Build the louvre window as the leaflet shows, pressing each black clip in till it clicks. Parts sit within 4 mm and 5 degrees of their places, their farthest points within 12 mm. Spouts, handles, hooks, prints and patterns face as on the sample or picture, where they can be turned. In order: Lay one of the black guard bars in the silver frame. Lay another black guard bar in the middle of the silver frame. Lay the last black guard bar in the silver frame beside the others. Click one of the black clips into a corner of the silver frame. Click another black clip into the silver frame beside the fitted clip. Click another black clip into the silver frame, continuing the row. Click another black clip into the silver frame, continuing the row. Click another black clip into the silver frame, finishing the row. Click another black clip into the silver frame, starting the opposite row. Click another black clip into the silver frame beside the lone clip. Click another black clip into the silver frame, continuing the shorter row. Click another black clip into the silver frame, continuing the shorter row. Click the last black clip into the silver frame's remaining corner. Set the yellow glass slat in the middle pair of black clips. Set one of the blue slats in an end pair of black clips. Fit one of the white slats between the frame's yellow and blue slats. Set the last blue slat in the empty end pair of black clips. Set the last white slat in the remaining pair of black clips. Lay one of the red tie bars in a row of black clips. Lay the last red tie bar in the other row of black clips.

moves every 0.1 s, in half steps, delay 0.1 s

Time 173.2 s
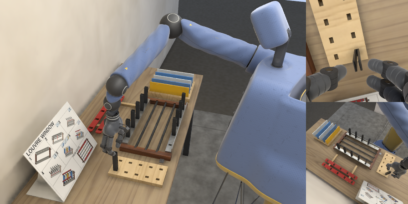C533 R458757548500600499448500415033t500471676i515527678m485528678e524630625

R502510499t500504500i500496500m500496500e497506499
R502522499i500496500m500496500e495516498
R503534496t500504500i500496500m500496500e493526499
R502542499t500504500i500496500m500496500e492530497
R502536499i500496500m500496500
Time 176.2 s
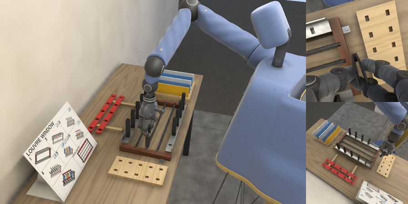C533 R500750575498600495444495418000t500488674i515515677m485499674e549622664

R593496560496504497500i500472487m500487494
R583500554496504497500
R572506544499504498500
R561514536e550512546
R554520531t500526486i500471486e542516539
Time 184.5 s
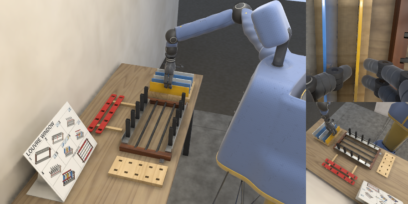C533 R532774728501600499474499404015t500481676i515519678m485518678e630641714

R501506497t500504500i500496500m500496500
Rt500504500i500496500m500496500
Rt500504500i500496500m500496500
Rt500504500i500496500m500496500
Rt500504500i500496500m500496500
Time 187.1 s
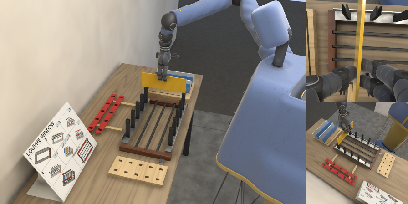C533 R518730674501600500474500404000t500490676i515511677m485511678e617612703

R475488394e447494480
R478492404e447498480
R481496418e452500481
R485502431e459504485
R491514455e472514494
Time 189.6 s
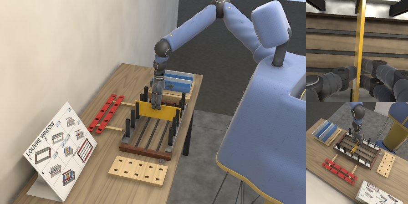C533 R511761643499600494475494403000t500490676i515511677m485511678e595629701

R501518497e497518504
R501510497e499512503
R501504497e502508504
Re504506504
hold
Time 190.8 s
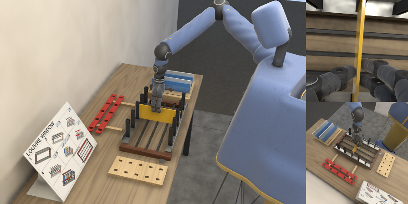C533 R511764643499600494475494403004t500487676i515513678m485513678e594633702

R501426502t500490500i500509500m500509500e521458498
R504410512t500491501i500507501e534450501
R511422544e552460510
R520448575e563476518
R525478597e565494523
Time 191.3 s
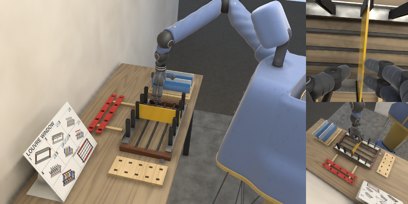C533 R513747650498600494475494403022t500477676i515521678m485522678e602622702

R525494602502502499500e557502520
R525506602504502498500e550510519
R524510600e548514519
R526514599504500498500e542516517
R526516599e541514515
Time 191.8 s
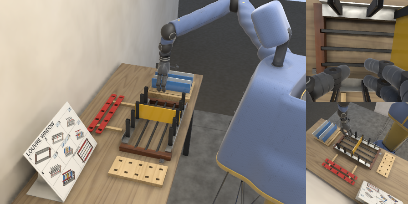C533 R519747677499600495474495404022t500477676i515521678m485522678e617622707

R526516601504500500500
R524516600504500500500
R526516599
R526516599504500498500e522514509
R526518601e517512507
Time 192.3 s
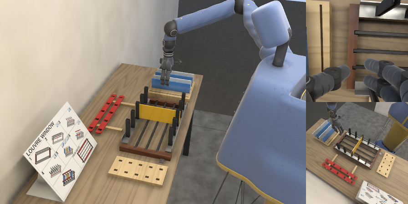C533 R525752701499600496474496404022t500477676i515521678m485522678e627626710

R523516598e512512505
R525518597504500500500
R523518594506502499500
R524520587e506544512
R519522573e509550513
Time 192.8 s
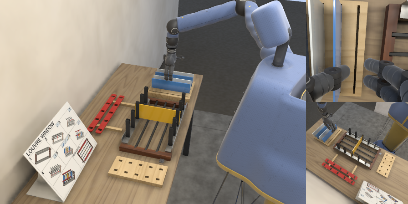C533 R533758730501600498473499404022t500477676i515521678m485522678e632629712

R514528549
R506530526
R504518507
hold
R500496496
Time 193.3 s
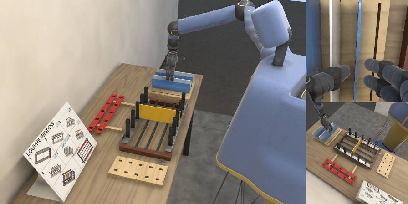C533 R535765740501600499473499404022t500477676i515521678m485522678e633637714

hold
R499500498t500504500i500497500m500496500
R499510498i500496500m500495500
R498522496500498500500t500505500i500496500m500495500
R498534496t500505500i500496500m500495500
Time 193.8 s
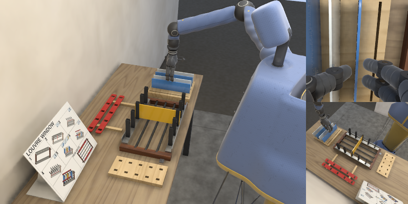C533 R535767740501600499473500404016t500480676i515518678m485519678e633638714

R499538498500500500500t500505500i500496500m500495500
R501534497t500505500i500496500m500495500
R501526497t500505500i500496500m500495500e496532504
R500516496t500505500i500496500m500495500e500530504
R501508497t500499500i500496500m500499500e497528504
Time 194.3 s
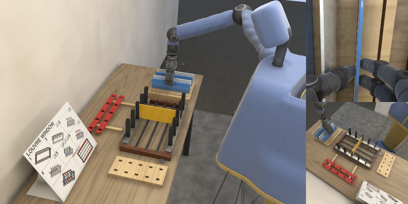C533 R535775740501600499474499404004t500487677i515513678m485513678e631643715

Rt500501499i500499500m500498499e499520503
R501500497t500513494i500492496m500490495
Rt500525487i500484492m500481491
Rt500532481i500477488m500475487
hold
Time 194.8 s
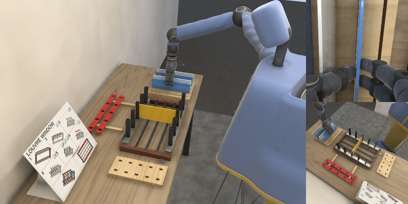C533 R535777740501600499474499404000t500489676i515511677m485511678e632646715

hold
R501494497t500529483
hold
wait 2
R501490497
R501470497
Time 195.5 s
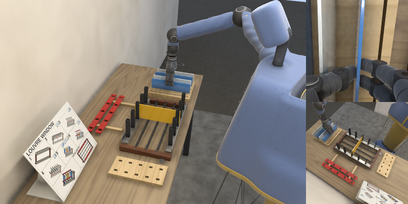C533 R535777740501600499474499404000t500490675i515511677m485511678e632646716

R500446496
R499414494
R497392490e505454493
R495382478e504448491
R491386460e502452490
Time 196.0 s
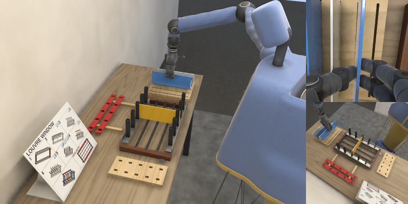C533 R535759739500600499474499404000t500490675i515511677m485511678e635639715

R486398442e496452488
R480412425e486434480
R476428409e481440480
R475442398e479462486
R476462391497500499500e478480491
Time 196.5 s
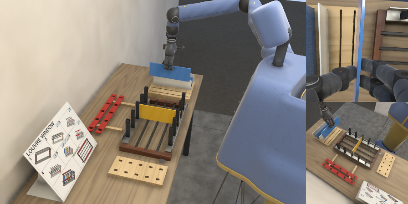C533 R530737721500600500474500404000t500490675i515511677m485511678e635624711

R473472388e468470485
R472480387e461460480
R473484386e461466480
R473484386e459482485
R473486386e458492488
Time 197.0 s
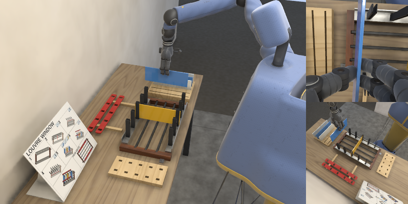C533 R523731693501600499474499404000t500490675i515511677m485511678e627614706

R473484386498500501500e455494487
R473486386e452494484
R473484386e448492481
R473484386e444492479
R473484386e441492476
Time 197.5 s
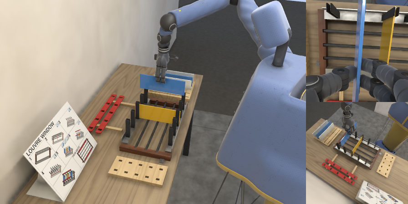C533 R515728664500600499474499404000t500490675i515511677m485511678e614611702

R473486386e440492474
R473486386498500501500e439492473
R473484386e436492467
R474484387e435492464
R474486387e434494462
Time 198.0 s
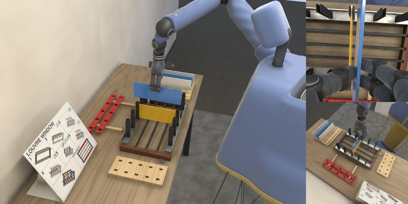C533 R508725635500600499474499404000t500490675i515511677m485511678e597607693

R473490390498500501500e433496460
R475494394e435498461
R478498408e443502464
R483502421e451508469
R486512433e453516474
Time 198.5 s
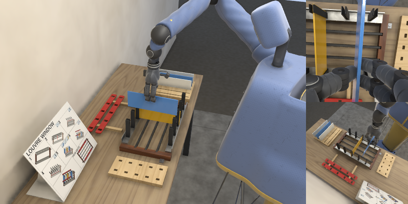C533 R502725609500600499474499404000t500490675i515511677m485511678e579605682

R488522441e457516477
R493534463498500501500e470524490
R496534484e483528502
R501522497e495520507
hold
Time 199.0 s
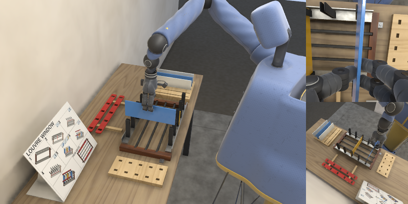C533 R499732599500600498474498404000t500490675i515511677m485511678e569609677

hold
hold
R500496496
hold
R501498497i500476488
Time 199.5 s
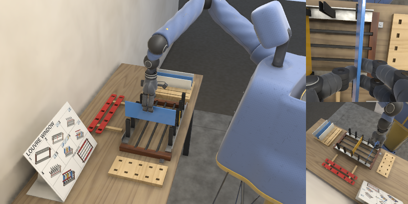C533 R499733599499600498474498404000t500490675i515511677m485511678e568610677

R500498496
R500498496
hold
hold
R500506500496498500500
R498518501493498499500
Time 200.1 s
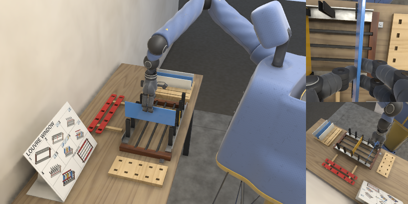C533 R499733599499600498474498404000t500490675i515511677m485511678e568610677

R499520503495500498500
R498516501
R498518496
R500528496
R501544497
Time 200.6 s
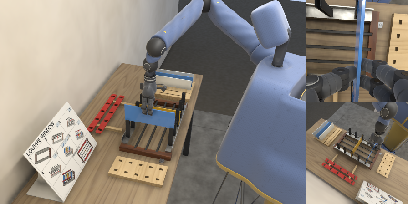C533 R499739600500600494474494404000t500490675i515511677m485511678e568615679

R501558497e486542507
R501566497e485542505
R503564496e484544504
R503558496e488542506
R500550496e489538505
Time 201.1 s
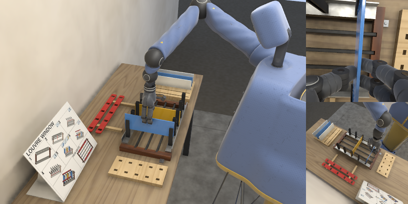C533 R499753600500600494474494404000t500490675i515511677m485511678e564625680

R501538497e490534503
R501528497e496524506
R501518497e497518504
R501512497e497516504
Re499508503
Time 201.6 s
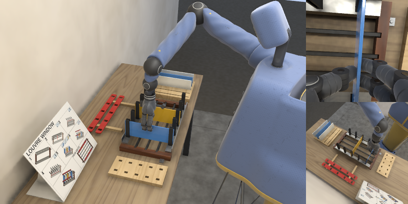C533 R499764600500600494474494404000t500490675i515511677m485511678e561633680

hold
R499500498
hold
R501502497t500522488i500481491m500481491
Rt500508497i500493498m500493498
R501500497t500499500i500501500m500501500
R499498498t500498500i500502500m500502500
R499494498t500497500i500503500m500503500
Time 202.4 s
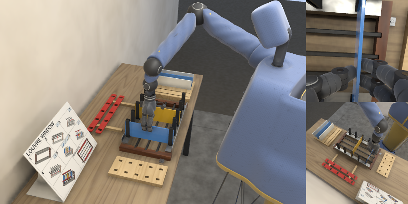C533 R499765600500600494474494404002t500488676i515512678m485512678e561633680

R501476497t500496500i500504500m500504500
R502450499t500490500i500509500m500508500
R504420507i500507500e528448506
R507406519m500505500e542436512
R515420551e560452530
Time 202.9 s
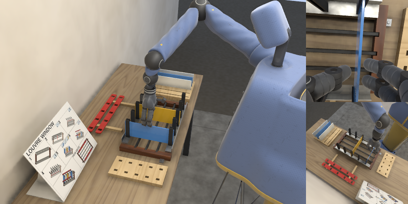C533 R499754601500600494474494404020t500478676i515521678m485520678e564627681

R522448583e575472547
R526476605i500501500m500501500e580488551
R528492609502500499500e580496551
R527502610e572504544
R527506607e571506543
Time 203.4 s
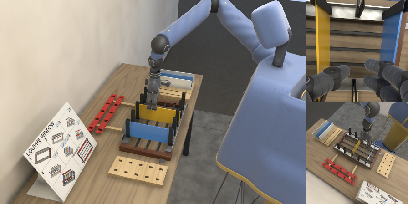C533 R505745622500600494474494404023t500477676i515522678m485522678e583619691

R527508607e569510539
R528510609e567512535
R528512609504502500500
R528510609
R529510606
